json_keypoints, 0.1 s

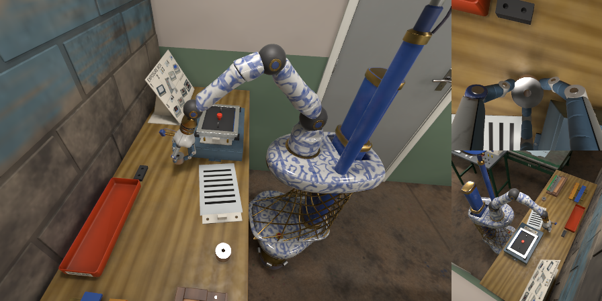R 638 46 910, 31 3 -95, -41 -90 -16, 44, tips 0 -29 145, 27 15 146, -26 15 145. Base. Camera 499 760 1612, -7 -73 -68, -100 6 3
{"arm": {"points": [600.5, 42.5, 1023.5, 651.2, 74.2, 914.7, 624.9, 16.9, 904.5], "thumb": [0.0, -28.9, 145.5], "index": [26.5, 15.4, 145.8], "middle": [-26.3, 15.0, 145.4]}, "base": [0.0, 0.0, 0.000]}

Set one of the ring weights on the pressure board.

{"arm": {"points": [569.8, 22.2, 1061.4, 626.7, 46.0, 955.6, 604.8, 3.1, 945.6], "thumb": [0.0, -7.8, 136.4], "index": [-0.3, 0.2, 131.5], "middle": [-0.4, -0.1, 132.0]}}
